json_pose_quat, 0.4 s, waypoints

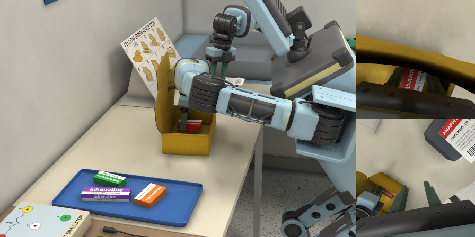R 422 -229 994, 14 9 -99, -69 -71 -16, 40. L 527 -66 880, 14 0 -99, 2 -100 1, 49. Base. Camera 223 1590 1690, 17 -89 -42, -98 -17 -4
{"right": {"position": [0.422, -0.229, 0.994], "rotation": [0.069, -0.923, 0.376, -0.046], "gripper": 0.040}, "left": {"position": [0.527, -0.066, 0.880], "rotation": [0.003, 0.997, 0.010, 0.071], "gripper": 0.049}, "base": [0.000, 0.000, 0.000]}

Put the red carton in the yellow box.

{"right": {"position": [0.422, -0.229, 0.995]}, "left": {"position": [0.527, -0.066, 0.869], "rotation": [0.002, 0.997, 0.009, 0.074], "gripper": 0.064}}
